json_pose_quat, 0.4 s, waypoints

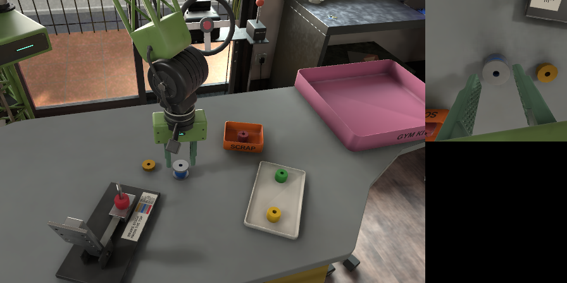R 852 150 41, 0 0 -100, -64 -76 0, 45. Base. Camera 1238 -236 613, -45 59 -67, 76 64 5
{"arm": {"position": [0.852, 0.150, 0.041], "rotation": [0.000, -0.939, 0.343, -0.002], "gripper": 0.045}, "base": [0.000, 0.000, 0.000]}

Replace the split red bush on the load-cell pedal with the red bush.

{"arm": {"position": [0.852, 0.149, 0.002], "rotation": [0.001, -0.939, 0.343, -0.002]}}
